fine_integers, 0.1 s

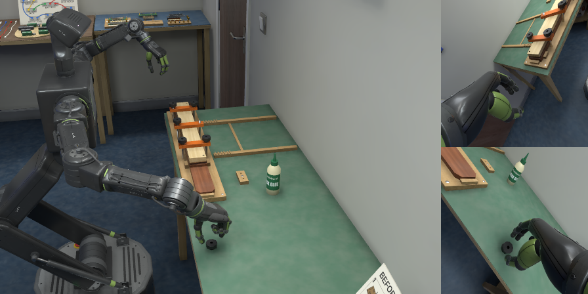R 418 -647 47, 0 1 -100, 92 39 1, 44, tips 15 18 124, 24 76 126, 7 77 125, -10 40 66, -22 39 60. L 369 436 152, 0 1 -100, -82 58 0, 37, tips 15 -21 124, 23 -73 125, 6 -73 125, -10 -40 66, -22 -39 60. Base. Camera 235 -1685 916, 17 86 -48, 98 -20 0
41829,-64721,4656,-17354,-26183,-115,4383,1527,1767,12419,2359,7635,12554,651,7664,12546,-1012,4026,6590,-2157,3865,5982,36892,43567,15196,-14455,27876,91,3708,1530,-2072,12449,2337,-7261,12534,614,-7299,12501,-969,-4022,6595,-2170,-3898,5990,0,0,0

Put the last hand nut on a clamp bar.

41803,-64673,4460,-17348,-26181,-117,4062,1527,2067,12419,2359,7435,12554,651,7464,12546,-1016,4029,6576,-2116,3881,5910,36893,43579,15187,-14458,27880,86,3677,1532,-2081,12450,2335,-7266,12533,616,-7304,12497,-970,-4022,6600,-2143,-3921,5985,-4,8,-1
